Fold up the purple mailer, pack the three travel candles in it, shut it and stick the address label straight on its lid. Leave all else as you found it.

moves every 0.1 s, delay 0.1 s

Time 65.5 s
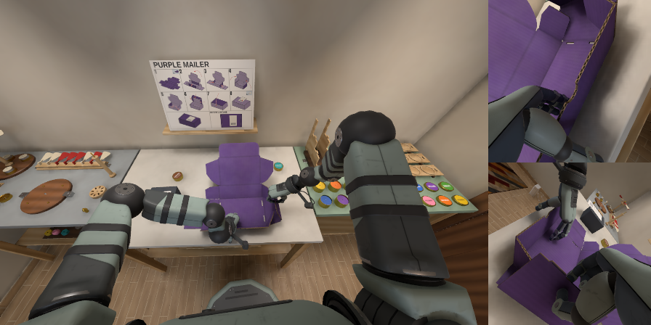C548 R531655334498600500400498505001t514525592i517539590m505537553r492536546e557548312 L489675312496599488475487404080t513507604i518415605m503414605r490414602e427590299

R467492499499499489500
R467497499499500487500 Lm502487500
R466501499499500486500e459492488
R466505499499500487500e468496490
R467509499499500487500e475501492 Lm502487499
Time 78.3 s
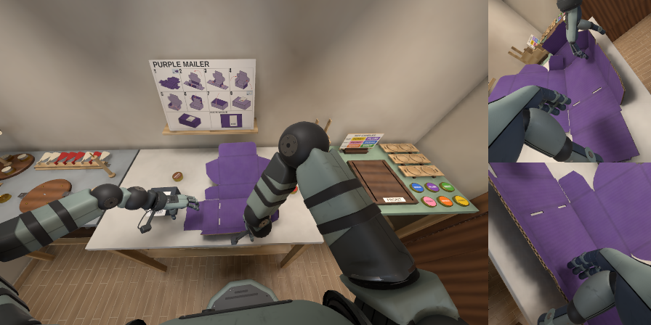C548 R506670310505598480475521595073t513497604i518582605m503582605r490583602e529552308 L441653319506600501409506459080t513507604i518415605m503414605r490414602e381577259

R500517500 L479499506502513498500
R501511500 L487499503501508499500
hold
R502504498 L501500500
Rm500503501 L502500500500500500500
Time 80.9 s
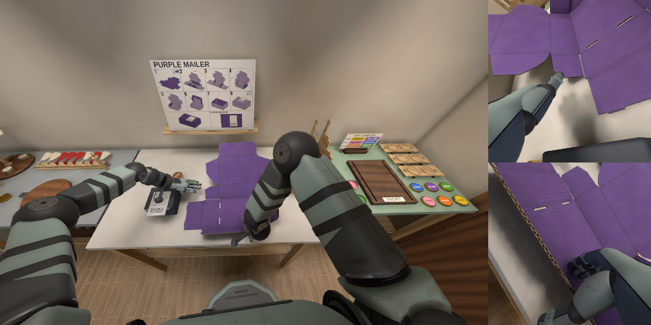C548 R506675311505598483474517595071t513497604i517582605m504579605r490583602e527559310 L428671350488599492417486445024t546413563i522382585m504371586r485378582e402585286

Rm499514500 L518510503
Ri501499500m500514500 L519504500
Rm500515500 L514500492
L507498483
Rm499516500 L503497478i501497496
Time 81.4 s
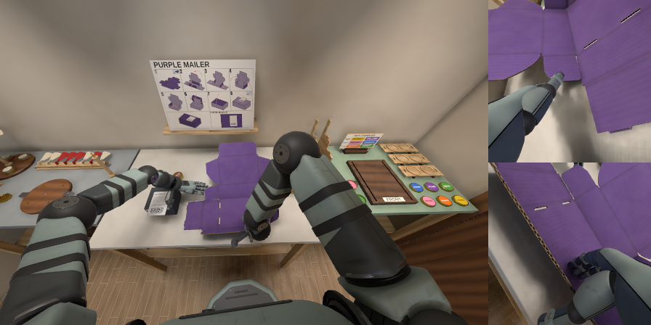C548 R506675311505598483474517595072t513497604i518582605m504579605r490583602e527559310 L435675350488599493417486445024t546413563i522382585m504371586r485378582e403587287

L503497478
Rm499517500 L504498481502504497500i501497495
Ri501498500 L506497485503507494500i501497495
Rm499518499 L507497490505511491500i501497495
L509497495506513489500i501497495
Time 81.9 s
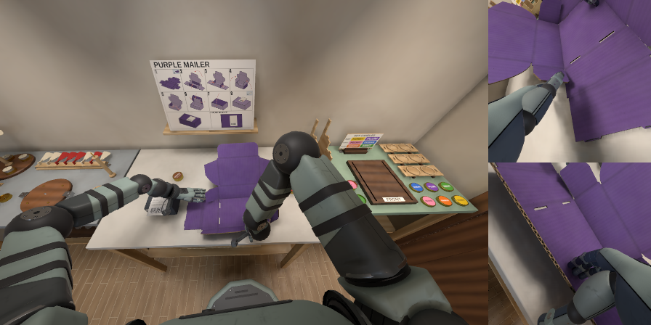C548 R506675311505598483475518595071t513497604i518582605m503579605r490583602e528559310 L437674339493600497414493450024t546413563i522381584m504371586r485378582e394586279

Rm499518499 L511499497505514488500i502497494
Rm499519499 L513500497504513488500i502497494
L516500493504510490500i502497494
L518499489503508492500i502498494e498509494
Ri499500500m500520499 L519500488501505495500i502498494
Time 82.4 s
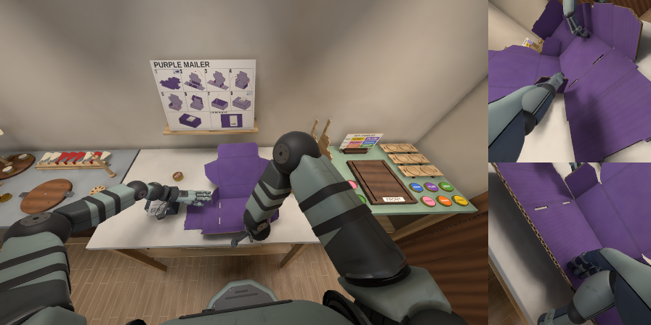C548 R506675311505598483474518595071t513497604i518581605m503580605r490583602e528559310 L443674337512599504406512469025t546413563i522380582m504371586r485378582e394588278

L520502490500503497500i500500498
L522504493i499501503m501499499
R502508499 L523504495i499501503
L523503499i499502503m501499498
Rm499520498 L519503500i500501501m501499498
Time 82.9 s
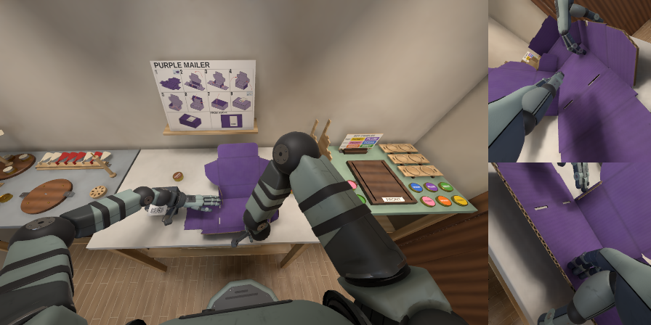C548 R506675311505598483474518595072t513497604i517581605m504580605r490583602e527559310 L455675333517598505405518474025t546413563i523379581m503371586r485378582e395592278

L497504493
L474506483m500500499
L460507478m500501501
Rm499520498 L459507477m499501501e480499474
Rm499520498 L462505476m499501502
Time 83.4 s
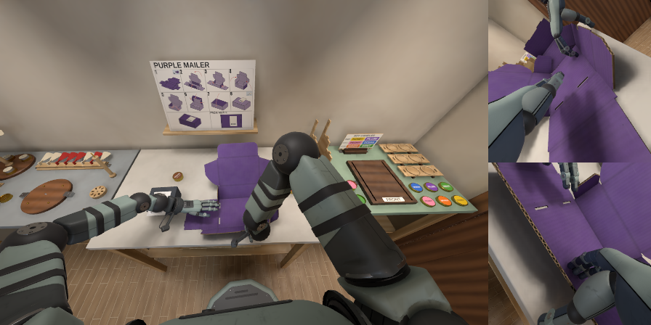C548 R506675311505598483474518595072t513497604i517581605m503581605r490583602e527559310 L448677327517598505405518474025t546413563i523380581m504371584r485378582e391591273

L465504474
L468503474
Ri501501500 L472503472
L485504466
L499504461
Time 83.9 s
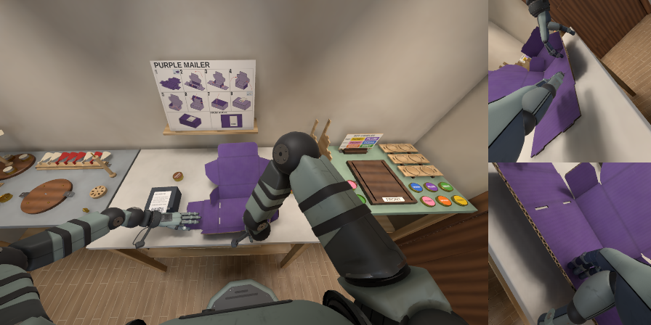C548 R506675311505598483474518595072t513497604i518582605m503581605r490583602e528559311 L430679311517598505405518474025t546413563i523380581m503372586r485378582e381588257

Rm500520498 L508504459
L510503460
L514503466
L518503475500500500500
L523502489
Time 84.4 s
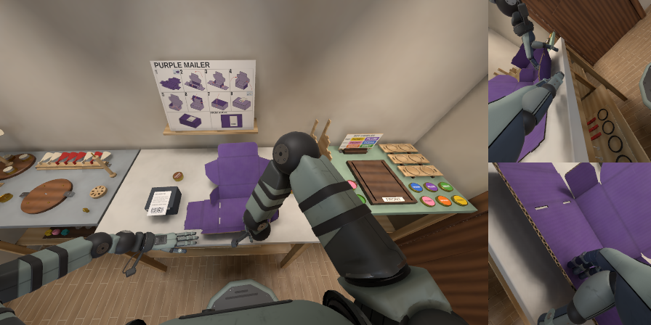C548 R506675311505598483474518595073t513497604i518582605m503581605r490583602e528559311 L435681292517598505405518474025t546413563i523380581m503372586r485378582e377587247

Ri499499501 L524501499e503507506
L517500503e502506504
Rm499519499 L507500503
hold
hold
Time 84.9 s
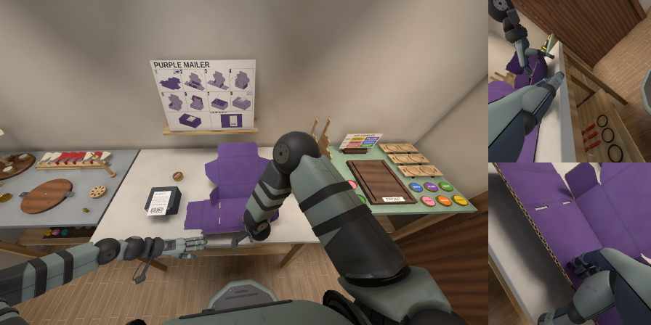C548 R506675312505599484474517595074t513497604i518582606m503585605r490583602e527559311 L442681291517598505405518474025t546413563i523380581m503372586r485378582e378589248

Ri500500499m500513499
Rm500508500
Rm500502501 L501500501
Rm500496503 L502500502
Rm501492503 L502500502
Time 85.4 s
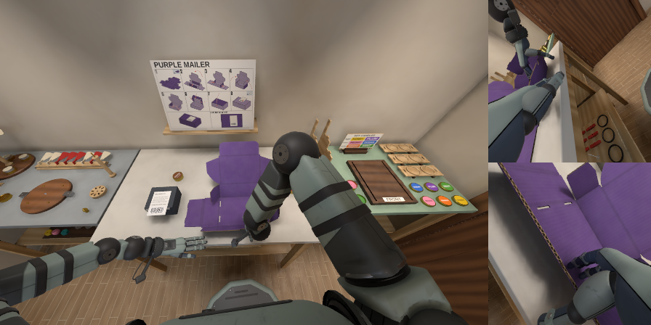C548 R506675312505599485474516595081t513497604i517581605m503598603r490583602e527559310 L442681291517598505405518474025t546413563i523380581m503372586r485378582e378589248

Rm501489504
Rm501486504
Rm501483504
Rm501480504 L501499502
Rm501478504 L500498510
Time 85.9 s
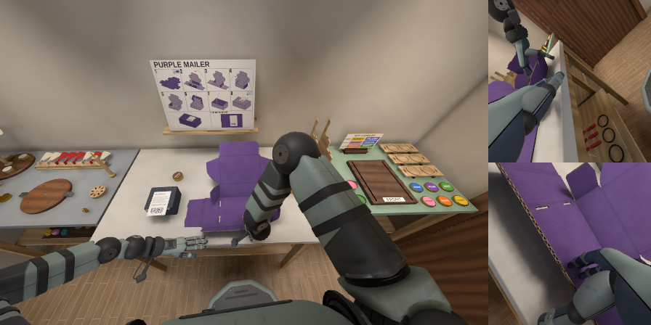C548 R506675312505599485474516595079t513497604i517581605m503596603r490583602e527559310 L442682291517598505405518474025t546413563i523380581m503372586r485378582e378589248

Rm501476504 L500498518
Rm501474503 L499498521
Rm501472503 L500497521
Rm501472502 L502495520
Rm501475501 L505493519
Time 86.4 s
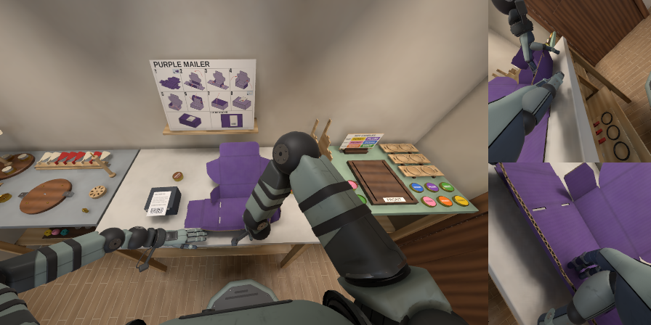C548 R506675312505599485474515595074t513497604i517581605m503585605r490583602e528559310 L442680300517598505405518474025t546413563i523380581m503372586r486379582e381589254

L507491518
Rm500494500 L510490517r498499498
Rm500512500 L512490516
Ri501495502m499517500 L513492517r497497497
Ri501494502 L513494518m500499499
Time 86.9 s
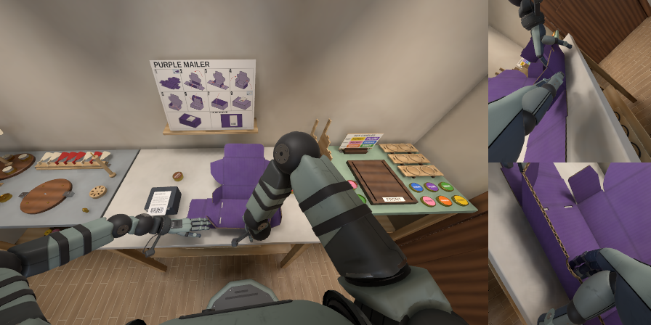C548 R506675312504599484474517595069t513497604i517586604m504570606r490583602e528559310 L446676309517598505405518474024t546413563i523380581m504373587r485379582e383589261

Ri501493502m500512499 L513496518m499498497r500499500
Ri501492502m500512500 L513499518m499497497
Ri501491502m500512500 L514501517m499497497r501500500
Rm500511500 L516502514r501500500e510508512
Ri501490502m499512500 L517503511
